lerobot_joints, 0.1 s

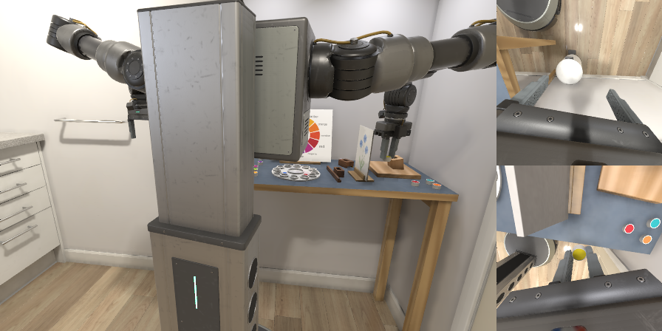R joints 114 63 -119 116 -75 4 -72, 449 -431 948, 6 2 -100, 54 -84 1, 25. L joints -14 111 3 122 -69 11 127, 343 532 974, 0 0 -100, 0 100 0, 110. Torso joints 724. Base. Camera -554 -239 1170, 91 30 -28, 32 -95 0
{"right_j1.pos": 114.1, "right_j2.pos": 63.2, "right_j3.pos": -119.4, "right_j4.pos": 115.7, "right_j5.pos": -75.1, "right_j6.pos": 4.3, "right_j7.pos": -72.4, "right_grip.pos": 23, "left_j1.pos": -14.0, "left_j2.pos": 110.9, "left_j3.pos": 2.6, "left_j4.pos": 121.7, "left_j5.pos": -69.0, "left_j6.pos": 11.0, "left_j7.pos": 126.8, "left_grip.pos": 100, "t1.pos": 724.3, "forward.pos": 0.0, "left.pos": 0.0, "turn_left.pos": 0.0}

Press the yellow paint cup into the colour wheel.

{"right_j1.pos": 117.4, "right_j2.pos": 59.7, "right_j3.pos": -118.6, "right_j4.pos": 124.4, "right_j5.pos": -74.3, "right_j6.pos": 5.4, "right_j7.pos": -59.6, "right_grip.pos": 13, "left_j1.pos": -14.2, "left_j2.pos": 110.9, "left_j3.pos": 2.7, "left_j4.pos": 121.5, "left_j5.pos": -68.9, "left_j6.pos": 11.0, "left_j7.pos": 126.7, "left_grip.pos": 100, "t1.pos": 724.0, "forward.pos": 0.0, "left.pos": 0.0, "turn_left.pos": 0.0}
